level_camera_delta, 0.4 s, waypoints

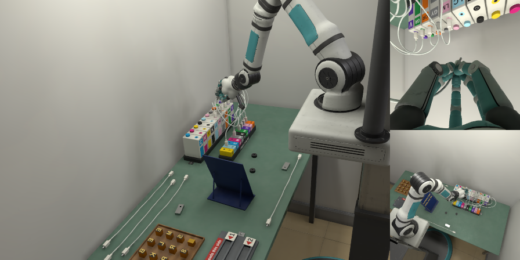R 49 689 1600, -46 55 69, -73 -68 6, 9, tips 0 -12 148, 8 -2 142, 7 11 149, -5 11 144, -10 -6 144. Base. Camera 1775, -5 48 88, 99 10 0

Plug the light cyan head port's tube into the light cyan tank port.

R482543505512479477491t500514492i495501497m489483488r503491495l507505496 B500500500
